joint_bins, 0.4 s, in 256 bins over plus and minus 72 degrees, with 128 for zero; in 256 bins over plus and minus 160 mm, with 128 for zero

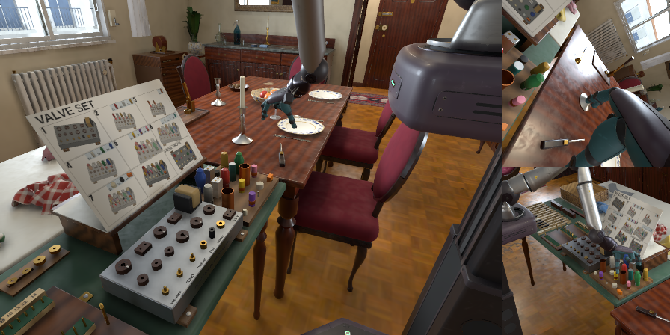R joints 20 72 -29 101 -26 -42 13, 460 -358 225, 1 -35 -94, 98 -17 7, 96, tips 15 -12 123, 24 105 124, 6 106 125, -10 40 66, -21 39 60. Torso joints 962. Base. Camera 183 541 558, 34 -81 -49, -92 -40 2

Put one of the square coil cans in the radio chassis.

109 133 116 132 111 108 162 255 128 128 128 128 128 128 128 128 128 128 128 128 128 128 128 129 128 128 128
